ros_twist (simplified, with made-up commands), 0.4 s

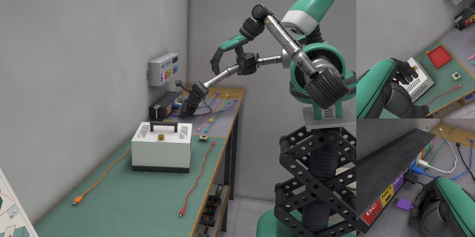R 647 -46 -2, 45 7 -89, 15 -99 0, 0, tips 18 38 107, 19 52 108, 6 44 68, -10 40 60, -21 40 54. L 373 332 308, 0 0 -100, -100 0 0, 61, tips 15 -9 125, 21 -85 126, 4 -85 125, -12 -86 122, -27 -87 110. Base. Camera 218 1621 538, 24 -92 -30, -97 -26 1

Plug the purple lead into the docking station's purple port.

right_twist: {linear: {x: 0.000, y: 0.000, z: 0.012}, angular: {x: 0.00, y: 0.00, z: 0.00}}
right_gripper: {position: 0.000}
right_thumb: {thumb_x: 0.000, thumb_y: 0.000, thumb_z: 0.000}
right_index: {index_x: 0.000, index_y: 0.000, index_z: 0.000}
right_middle: {middle_x: 0.000, middle_y: 0.000, middle_z: -0.009}
right_ring: {ring_x: 0.000, ring_y: 0.002, ring_z: -0.005}
right_little: {little_x: -0.001, little_y: 0.004, little_z: -0.006}
left_twist: {linear: {x: 0.000, y: 0.000, z: 0.000}, angular: {x: 0.00, y: 0.00, z: 0.00}}
left_gripper: {position: 0.061}
left_thumb: {thumb_x: 0.000, thumb_y: 0.000, thumb_z: 0.000}
left_index: {index_x: 0.000, index_y: 0.000, index_z: 0.000}
left_middle: {middle_x: 0.000, middle_y: 0.000, middle_z: 0.000}
left_ring: {ring_x: 0.000, ring_y: 0.000, ring_z: 0.000}
left_little: {little_x: 0.000, little_y: 0.000, little_z: 0.000}
cmd_vel: {linear: {x: 0.000, y: 0.000}, angular: {z: 0.000}}
